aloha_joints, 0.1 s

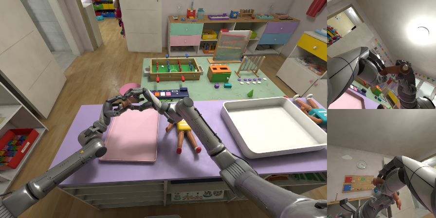R joints 29 11 -23 94 125 -41 -47, 576 130 979, -17 98 -12, 49 19 85, 18, tips 16 34 134, 25 68 135, 7 67 135, -11 45 61. L joints 15 42 -41 104 47 27 69, 619 144 938, 21 -96 17, -87 -27 -41, 17, tips 16 -34 134, 26 -68 135, 7 -67 135, -11 -47 60. Torso joints 689. Base. Head -3 46. Camera 135 -3 1389, 69 -4 -72, -5 -100 0
[0.263, 0.741, -0.723, 1.819, 0.827, 0.468, 1.206, 0.17, 0.016, -0.034, 0.134, 0.026, -0.068, 0.135, 0.007, -0.067, 0.135, -0.011, -0.047, 0.060, 0.501, 0.196, -0.401, 1.637, 2.175, -0.717, -0.828, 0.17, 0.016, 0.034, 0.134, 0.025, 0.068, 0.135, 0.007, 0.067, 0.135, -0.011, 0.045, 0.061, 0.689, 0.000, 0.000, 0.000, -0.052, 0.800]

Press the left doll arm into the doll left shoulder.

[0.263, 0.742, -0.723, 1.820, 0.827, 0.469, 1.206, 0.19, 0.016, -0.033, 0.134, 0.026, -0.070, 0.135, 0.007, -0.069, 0.135, -0.011, -0.047, 0.060, 0.501, 0.197, -0.402, 1.639, 2.175, -0.715, -0.826, 0.03, 0.019, 0.067, 0.120, 0.023, 0.050, 0.129, 0.006, 0.051, 0.127, -0.011, 0.046, 0.060, 0.689, 0.000, 0.000, 0.000, -0.052, 0.799]
